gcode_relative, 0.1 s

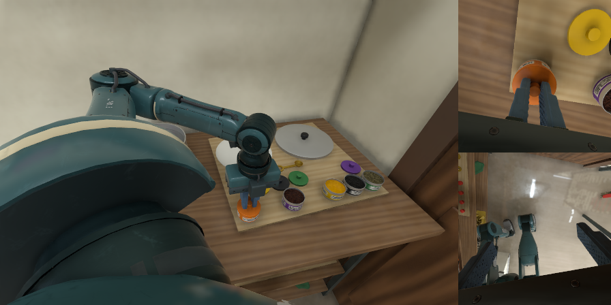R 337 -239 251, 0 0 -100, 1 -100 0, 110. L 293 295 59, 0 1 -100, 93 -38 0, 14. Base. Head 55 40. Camera 76 69 483, 43 63 -65, 82 -57 0

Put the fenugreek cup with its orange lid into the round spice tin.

T2 G91 G1 X0.1 Y0.0 Z11.0 A0.0 B0.0 C0.0 S0.0
